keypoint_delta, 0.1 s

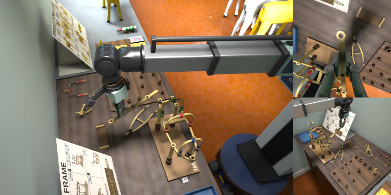R -74 646 440, 13 99 -11, -64 17 75, 11. Base. Camera 884, 2 79 62, 100 -3 0

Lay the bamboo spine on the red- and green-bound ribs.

R550468481502502516509498494
